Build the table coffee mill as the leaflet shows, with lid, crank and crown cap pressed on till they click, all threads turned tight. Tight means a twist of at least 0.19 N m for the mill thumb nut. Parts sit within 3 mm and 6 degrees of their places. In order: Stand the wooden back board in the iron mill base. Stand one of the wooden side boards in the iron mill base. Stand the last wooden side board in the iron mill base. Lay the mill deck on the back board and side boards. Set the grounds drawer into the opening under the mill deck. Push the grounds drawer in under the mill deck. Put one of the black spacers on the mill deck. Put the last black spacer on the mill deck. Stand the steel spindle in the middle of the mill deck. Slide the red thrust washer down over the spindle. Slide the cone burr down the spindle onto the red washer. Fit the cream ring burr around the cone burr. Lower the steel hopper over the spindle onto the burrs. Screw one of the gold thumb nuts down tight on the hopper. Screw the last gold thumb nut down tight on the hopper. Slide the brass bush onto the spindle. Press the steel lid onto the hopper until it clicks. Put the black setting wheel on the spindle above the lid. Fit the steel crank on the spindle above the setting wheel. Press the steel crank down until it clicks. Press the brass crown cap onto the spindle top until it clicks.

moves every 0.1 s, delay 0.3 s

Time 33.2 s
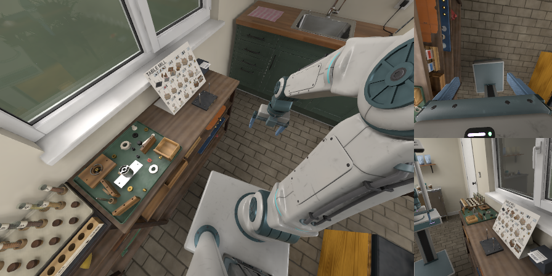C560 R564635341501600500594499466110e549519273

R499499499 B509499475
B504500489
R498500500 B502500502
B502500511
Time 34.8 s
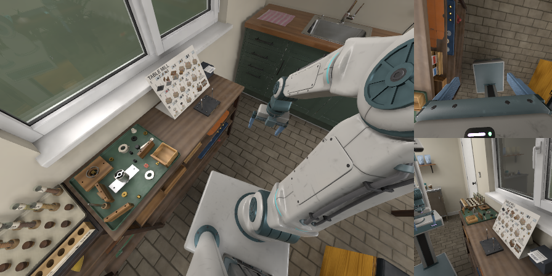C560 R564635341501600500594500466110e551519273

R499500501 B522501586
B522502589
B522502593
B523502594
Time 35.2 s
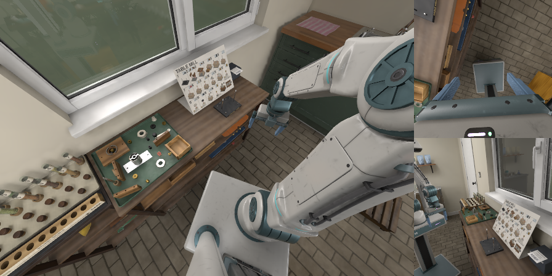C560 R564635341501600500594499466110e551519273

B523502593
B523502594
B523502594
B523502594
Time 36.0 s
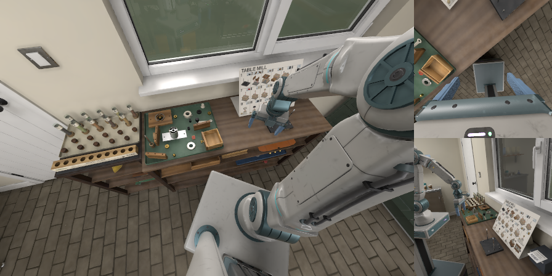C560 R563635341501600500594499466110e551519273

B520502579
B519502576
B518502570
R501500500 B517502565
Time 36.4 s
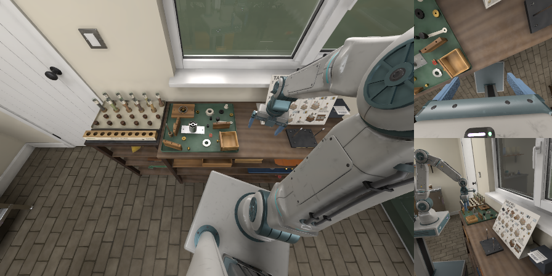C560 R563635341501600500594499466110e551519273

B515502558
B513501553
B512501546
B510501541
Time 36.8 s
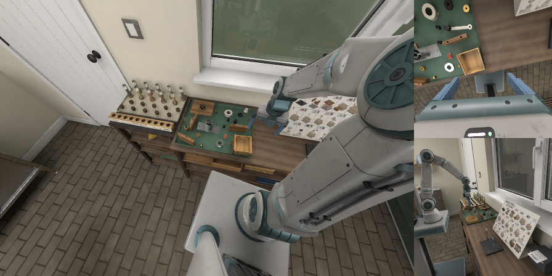C560 R564635341501600500594499466110e551519274

B509501534
B507501527
R501500499 B505501520
B503501513
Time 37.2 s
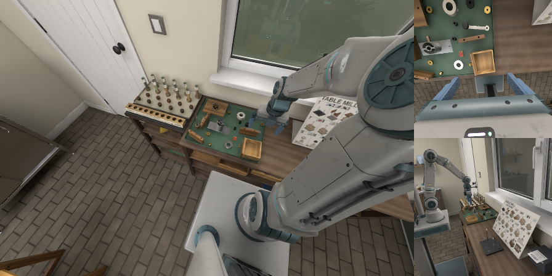C560 R564635341501600500594499466110e551519274

B501501507
hold
hold
hold
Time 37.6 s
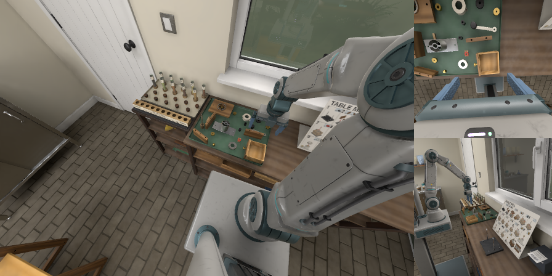C560 R564635341501600500594499466110e551519274

hold
R502506503500505500460 B500500500
R505513507500512500460
R509521513500521500460
R511525516500528500464
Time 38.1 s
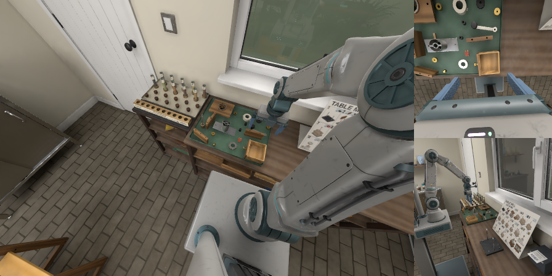C560 R564635341501600500594499466110e551519274

R511527516500534500500
R511528516500538500500
R511528517500540500500
R511528517500541500500
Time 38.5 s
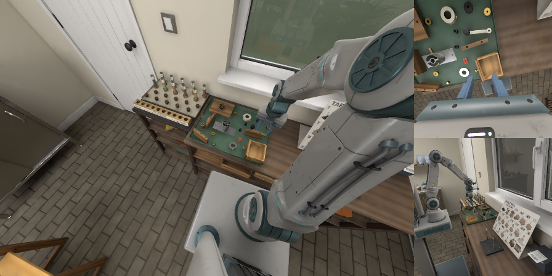C560 R567642345501600500582500443033e553521283

R511527516500540500500
R511526515500538500500
R511525515500535499500
R510524515500531499500
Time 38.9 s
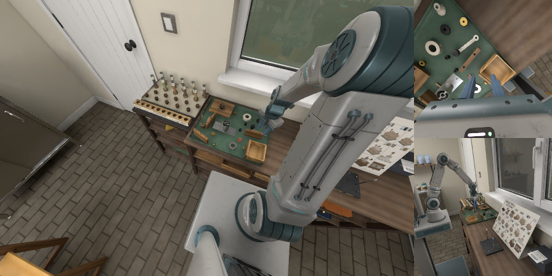C560 R571654352500600500540500408033e554528297

R508521513501525500500
R507518511501520500500
R507514508501515500500
R504511506500510500500
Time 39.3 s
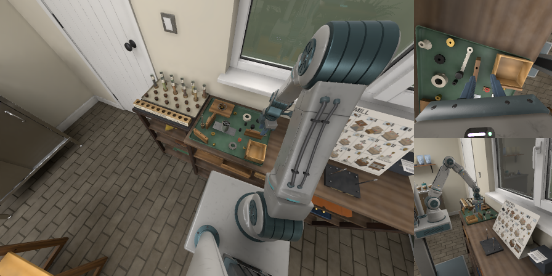C560 R575664358500600499491499400033e553535309

R502506503500505500500
R501502501
hold
hold
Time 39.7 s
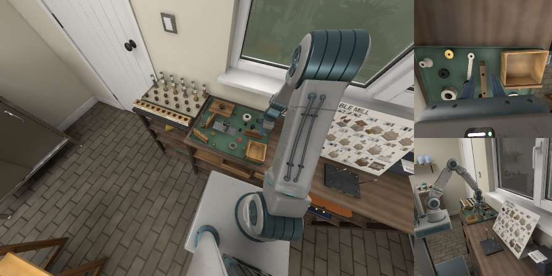C560 R578671361500600500469500405033e554540316

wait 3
R493502502
R487504504
R483507505
R484511504
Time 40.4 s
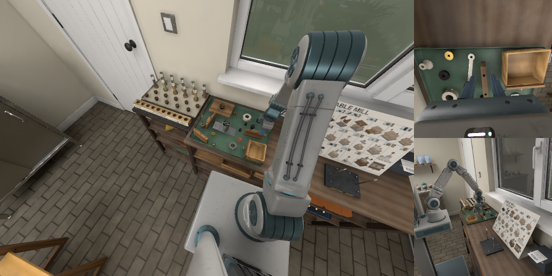C560 R578671362500600500468500405033e554540316

R489516502
R494518501
R499516500
R501513500
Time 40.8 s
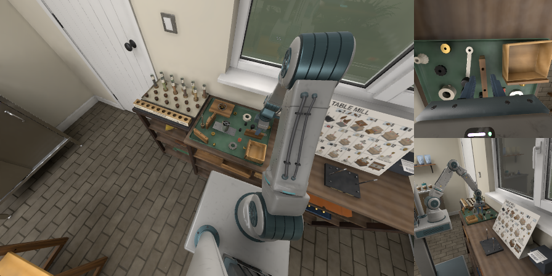C560 R572674364500600500468500405033e551542318

hold
R500503500
hold
hold
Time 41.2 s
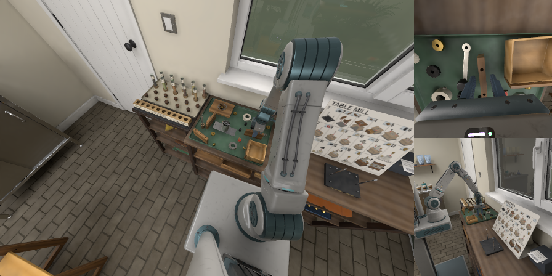C560 R571680364500600500468500405033e551546322

hold
hold
hold
R500500500500500500466
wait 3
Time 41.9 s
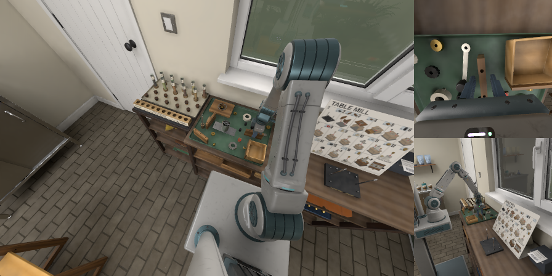C560 R571681364500600500468500405033e552546323

R501496500
R503489499
R508483495
R516481491
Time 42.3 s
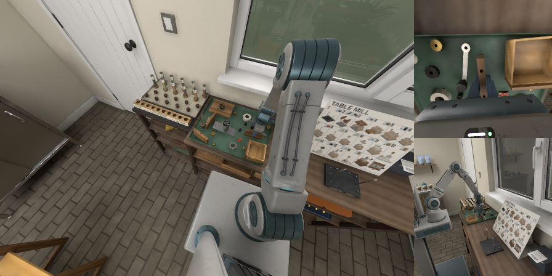C560 R571681364500600500468500405013e552546323

R528481485
R540481479500501500500
R549483473
R556488470500501500500
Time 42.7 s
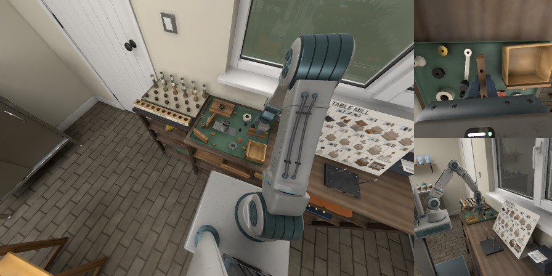C560 R574676362500600500468500405013e552543319

R559494468499501500500
R561498468500502500500
R561499469
R560500468
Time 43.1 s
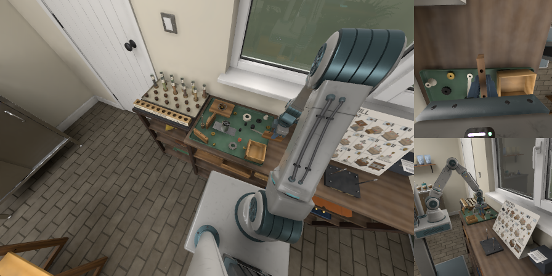C560 R596669351500600500467500406013e562538311

R560500468500501499500
R560500468500502499500
R561499469
R561500469500501500500
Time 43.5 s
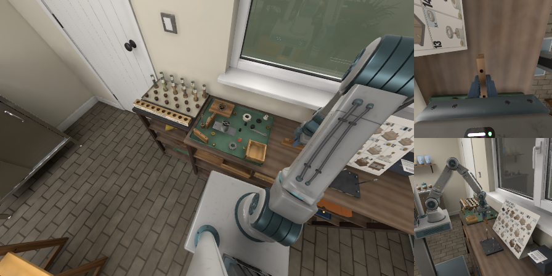C560 R620669338500600500465500406013e577538306

R561500469500501500500
R560500468500502500500
R560500468
R559501469
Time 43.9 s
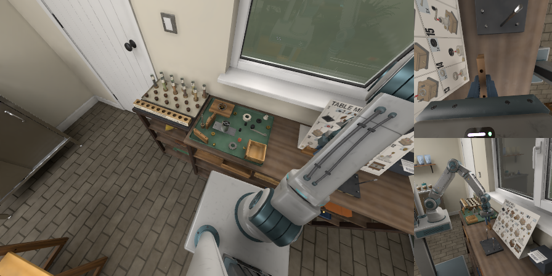C560 R645669325500600500463500407013e591542301

R556503471500501499500
R550505474
R542506478
R534506483
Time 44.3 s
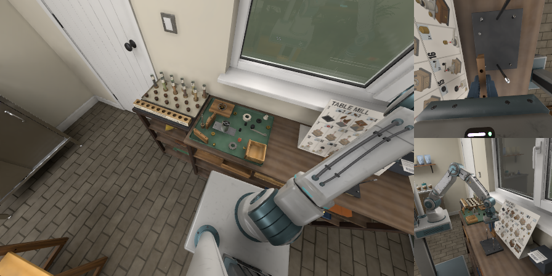C560 R669669312500600500462500408013e604549295

R526505487
R518504491
R510502494
R504501497
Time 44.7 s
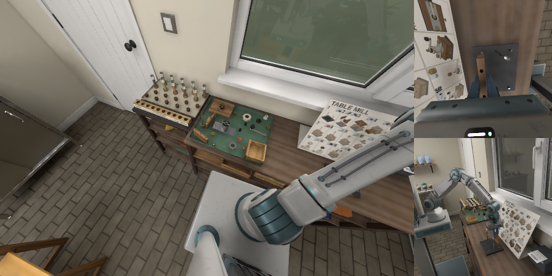C560 R685671304500600500461500408013e615558291

hold
hold
hold
hold
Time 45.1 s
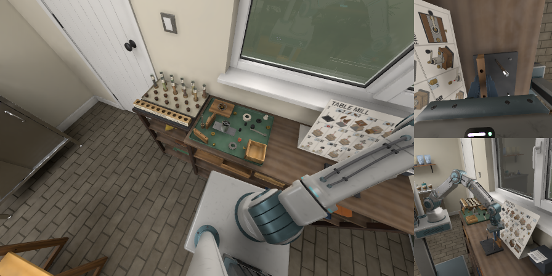C560 R689672301500600500461500408013e618561289

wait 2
R496501504
R492502507500501501500
R488504510
R487505510501500501500
R488504509501500501500
R492503507
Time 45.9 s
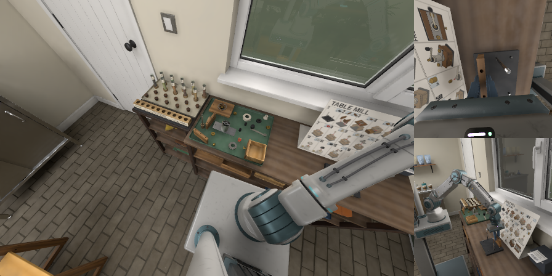C560 R688673303500600500461500408013e618561290

R496504503
R499505501
R500505499
R500505500
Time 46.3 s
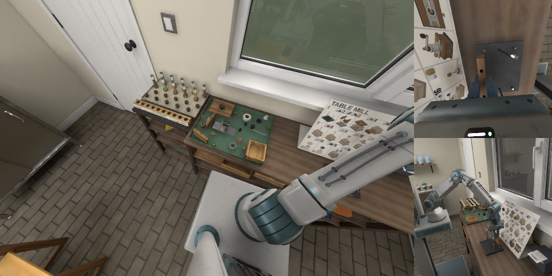C560 R683674306499600501460500408013e616560292

hold
hold
R500500500
hold
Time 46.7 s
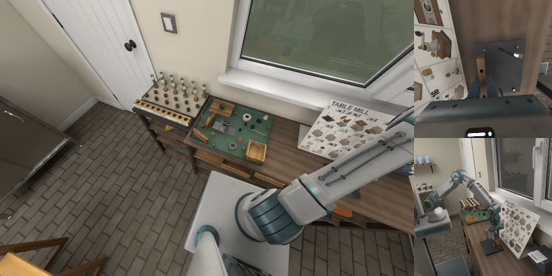C560 R683676307499600501460500408013e617561292

hold
R500502500
R500505500
R500507500
R500506500
hold
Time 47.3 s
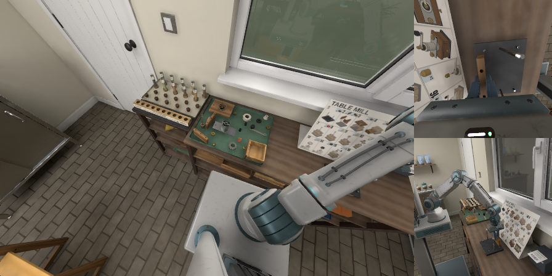C560 R683677307499600501460500408013e617561292

hold
R500505500500500501521
hold
R500505500
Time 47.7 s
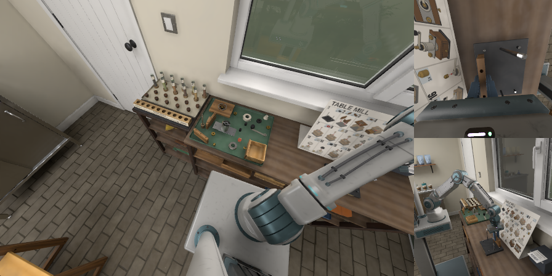C560 R683678307500600501460500408013e618562293

hold
R500498500
R500491500
R500483500
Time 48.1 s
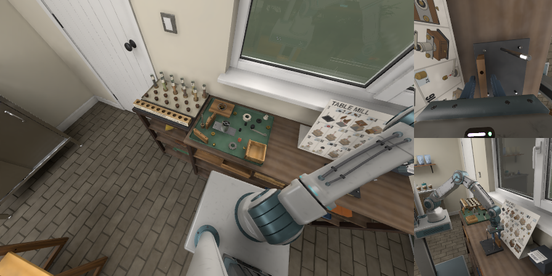C560 R683680307499600500460500408034e617563293

R497476501
R492473502
R484468504e482474494
R473464507500501500500e474468495
